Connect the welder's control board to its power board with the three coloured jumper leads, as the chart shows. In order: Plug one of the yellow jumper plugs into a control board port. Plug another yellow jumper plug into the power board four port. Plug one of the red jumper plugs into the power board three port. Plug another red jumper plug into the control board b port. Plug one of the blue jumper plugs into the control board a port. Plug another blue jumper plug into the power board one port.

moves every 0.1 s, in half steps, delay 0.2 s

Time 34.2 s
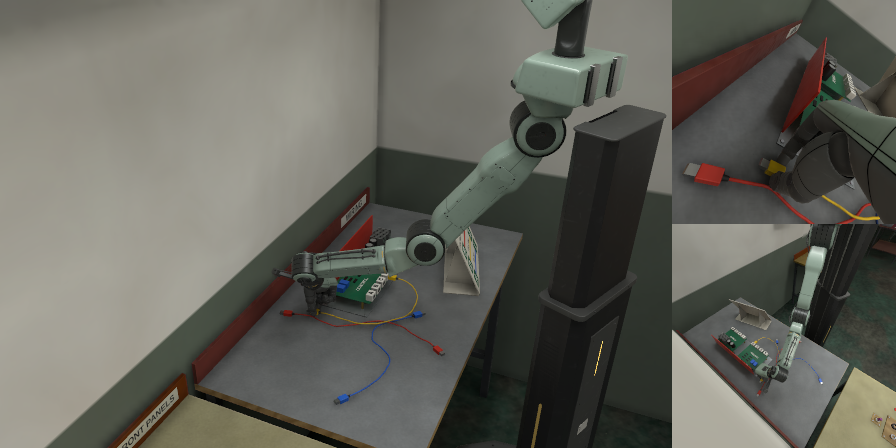C528 R482798667493600503546500589002t519541649i521572650m508552586r487548577e557715624

R526446491m500500496r500501497
R544450486
R558458482m500500496r500501497
R573468477
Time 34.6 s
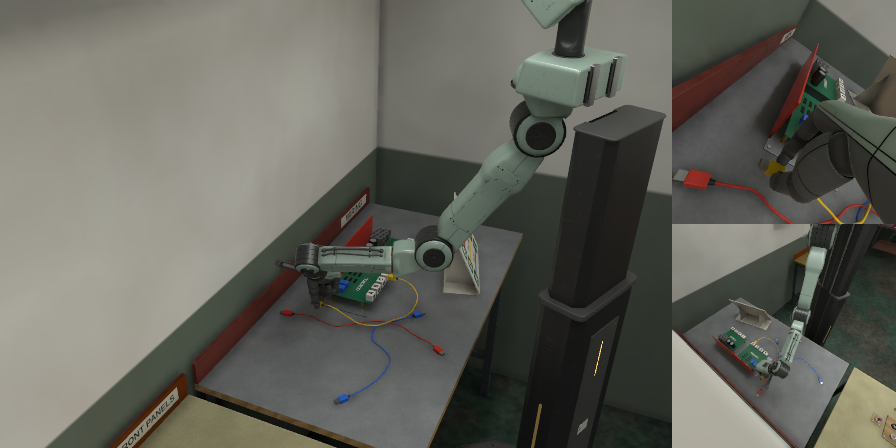C528 R486788665493600503546500589002t519542649i521572651m508552582r487549573e564720623

R587478473m500501497r500501497
R597488472
R600496472502502499500
R602500484m500501499r500501499
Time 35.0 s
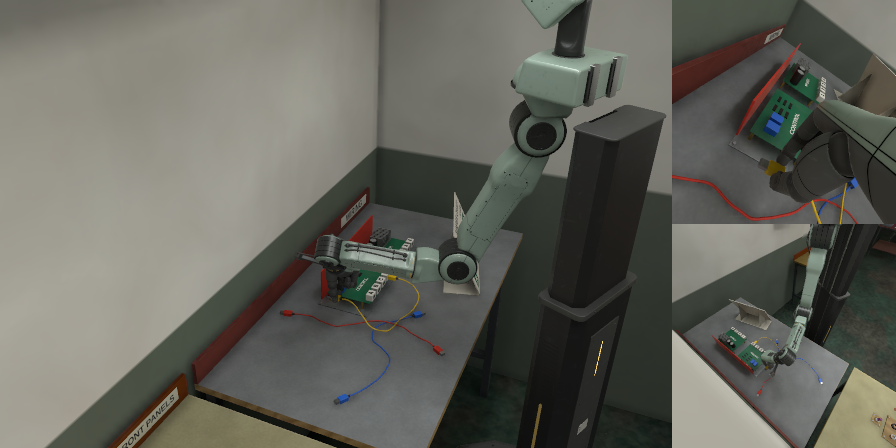C528 R502781660493600503546501589002t519542649i521572651m508553578r487550569e581728620

R602500499
R598502522
R589502545
R576502564
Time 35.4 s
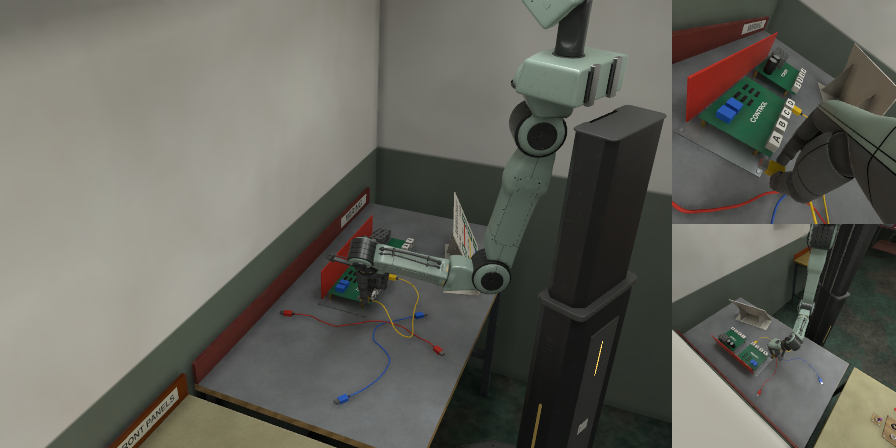C528 R524780657492600504547500588003t519542649i521572651m508554576r487551568e603734617

R562502579
R553502586502502499500
R548504590
R547504592
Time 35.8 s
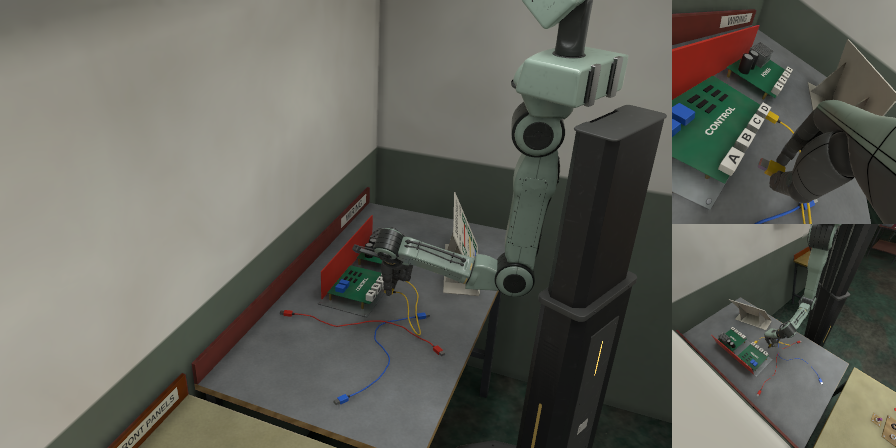C528 R541780670493600503547501588003t519542649i521572651m508554576r487551568e617735616

R545502593
R545502593503502500500
R545502593
R545502593
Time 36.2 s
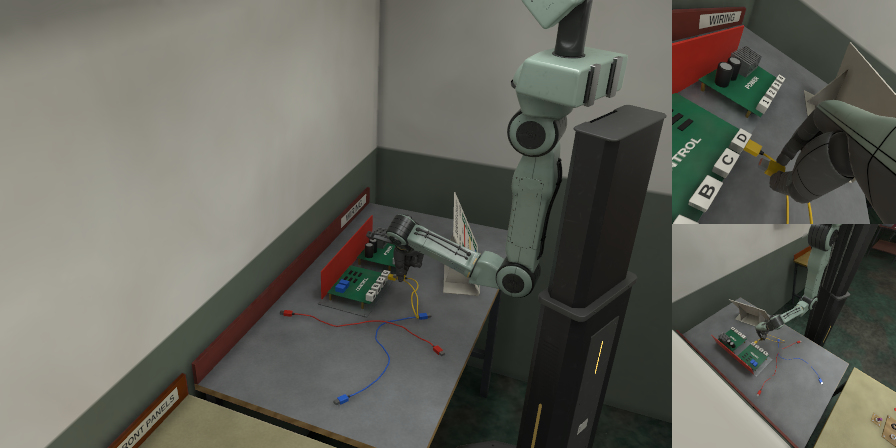C528 R552781690493600503547501588003t519542649i521572651m508554576r487551568e618735615

R547502594
R545502593
R545502593502502499500
R544502594
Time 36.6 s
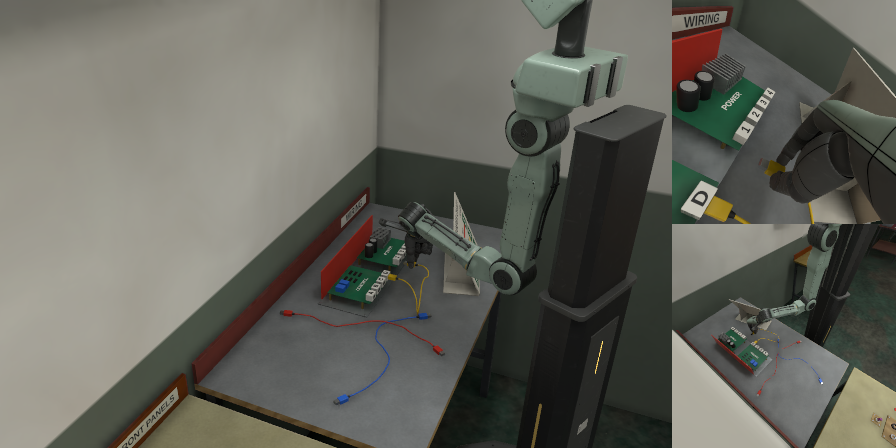C528 R563781711493600503548501588003t519542649i521572651m508554576r487551568e615735618

R544502594
R537506589
R528510582
R513516571
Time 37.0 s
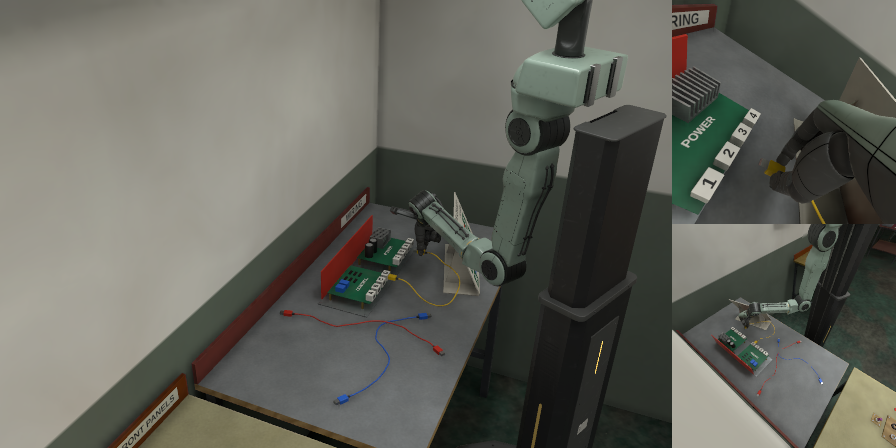C528 R573782731493600502549501587003t519542649i521572651m508554576r487551568e610734628

R497522555
R486522536
R481518521
R485512510
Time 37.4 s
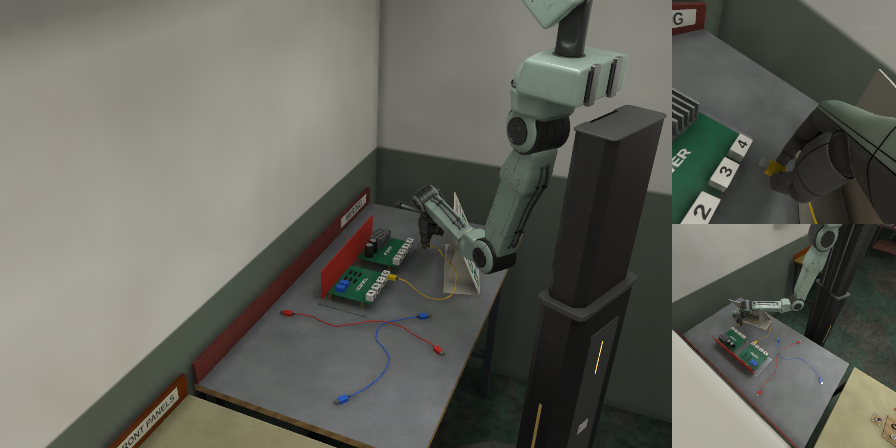C528 R577785747493600503549501587003t519542649i521572651m508554576r487551568e606732639

hold
hold
hold
R503498503
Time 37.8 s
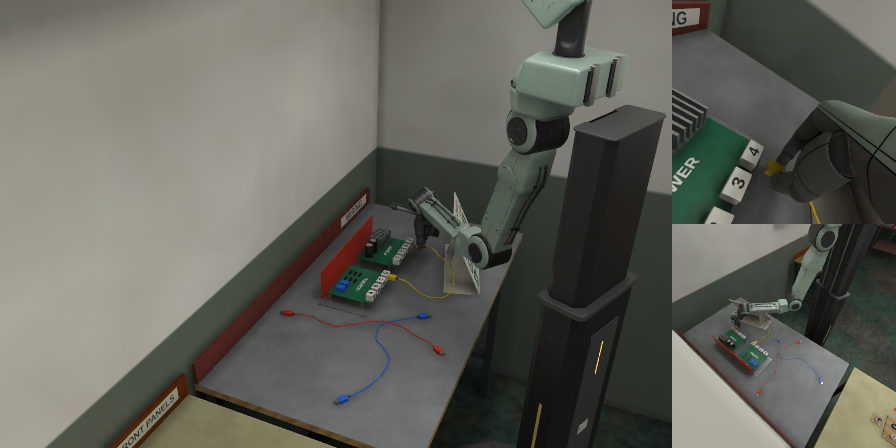C528 R574788750493600503549500587003t519542649i521572651m508554576r487551568e605731642

R505498506
R501498504
R495500504
R491500505
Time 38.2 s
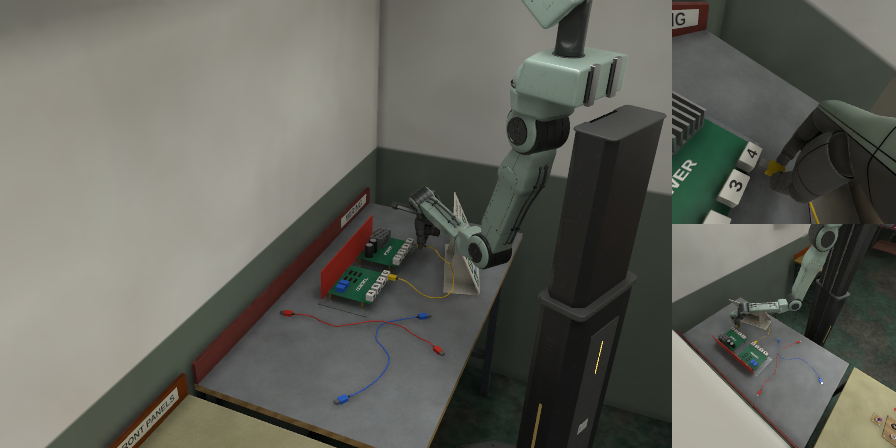C528 R575788750493600503549500587003t519542649i521572651m508554576r487551568e605731642

R491500505
R493500504
R493500504
hold
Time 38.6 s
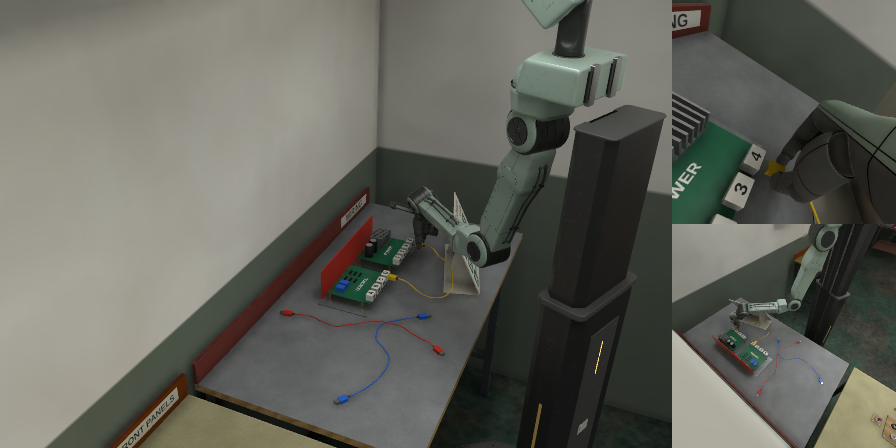C528 R573788751493600503549500587003t519542649i521572651m508554576r487551568e604730643

R496500501
hold
hold
R493502498t504517495i503483494
R490504498t504520494i503480493
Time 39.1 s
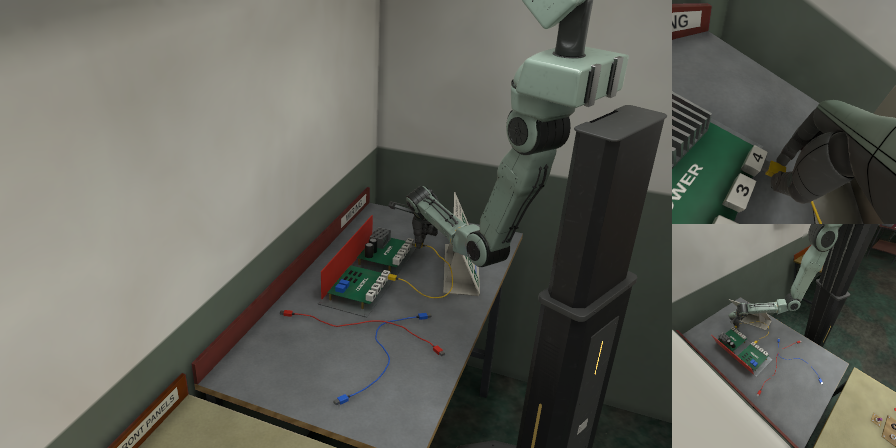C528 R573788751493600503549500587002t518542649i521573651m508554576r487551568e604730644

R489504499
R486502502
R486502502t505519494
R486502502
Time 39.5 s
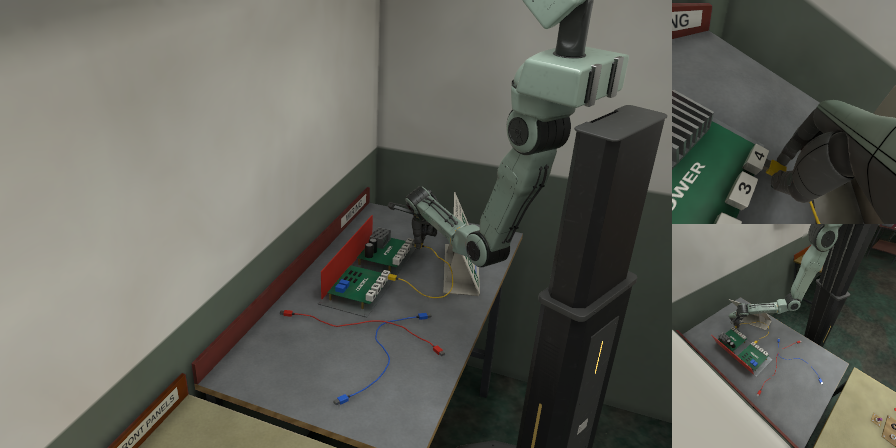C528 R572788751494600503549500587001t518543649i521573651m508554576r487551568e603730644

R486502502
hold
hold
R490502503t505522492i505474490
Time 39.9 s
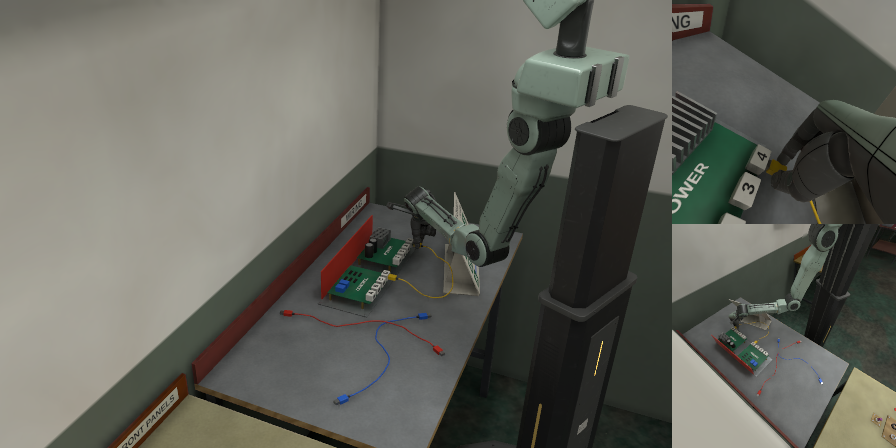C528 R571788751494600504549500587001t518544649i521574651m508554576r487551568e603730644

R491502505t506532486i507464484
Rt507534485i507463483
R489504502i507462482
R486504502
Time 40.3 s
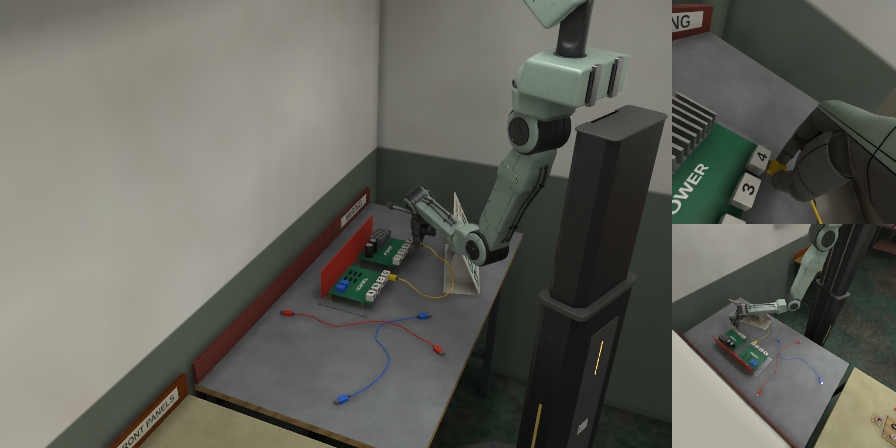C528 R571788751494600504549500587001t518544649i522573651m508554576r487551568e603730644

R483504502
R479504500
R474506501
R473506502t506534484i507463482
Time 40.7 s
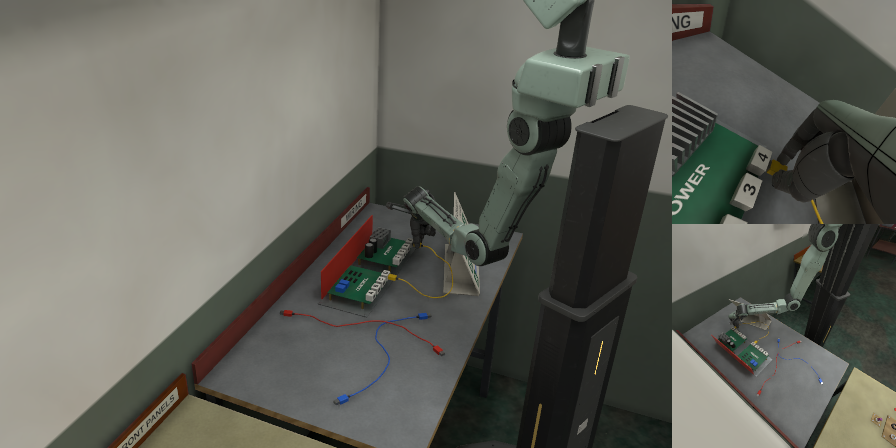C528 R571788751494600504550500587000t517545648i521573651m508554576r487551568e602730644

R470506502
R469506500
R467506499
hold
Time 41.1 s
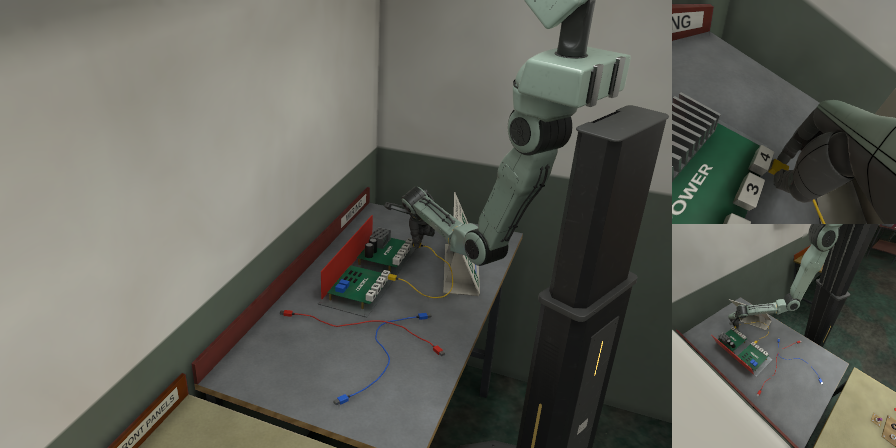C528 R570788751494600504550500586000t515547647i521575651m508554576r487551568e602730645

hold
hold
R470506502
R467506502500496503500
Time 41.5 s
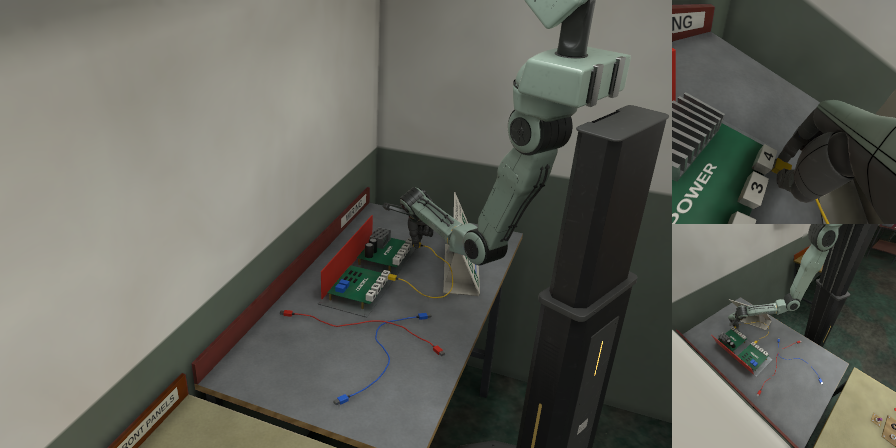C528 R569789751495600504551499586000t513549646i520578651m508554576r487551568e601729645

hold
hold
R479504503
R488502505
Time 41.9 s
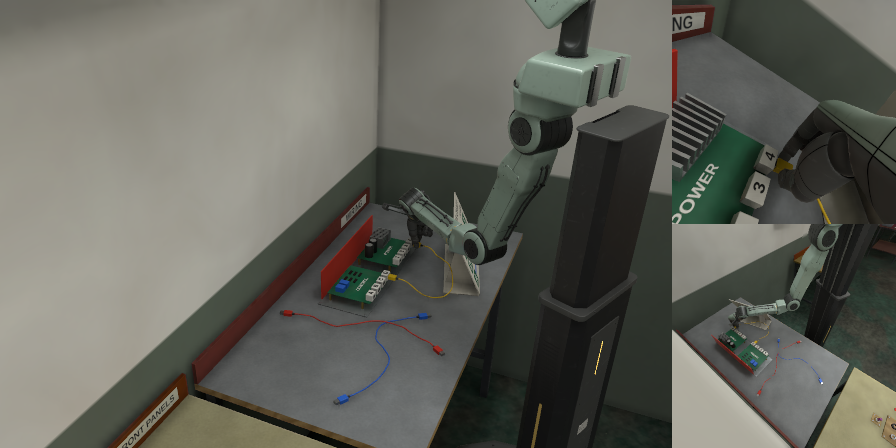C528 R568789751495600504551499586000t511550646i520578651m508554576r487551568e601729645

R494502505
R498500504t508522491i505468488
R497500503t502508498i501489498
R497502503t499501499i500501500
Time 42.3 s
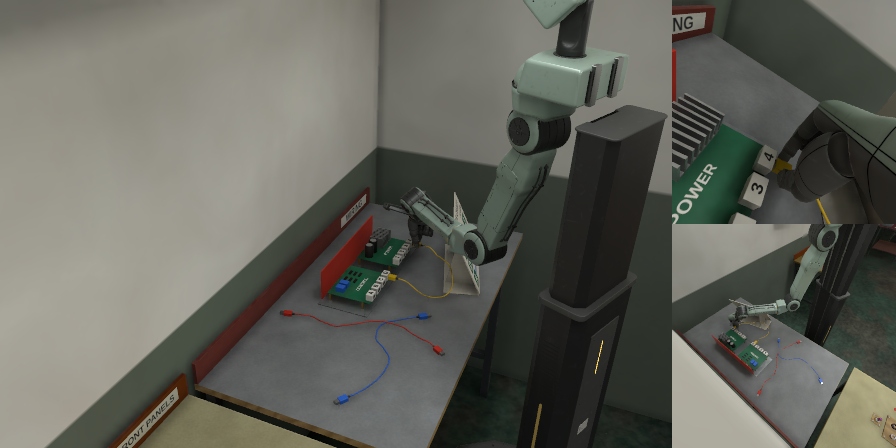C528 R569789751494600504550499587000t512549646i521577651m508554576r487551568e601730645

R497502503t500501499i500502500
Rt501501499
Rt501500500i500501500
R501500502t501498500i500503500
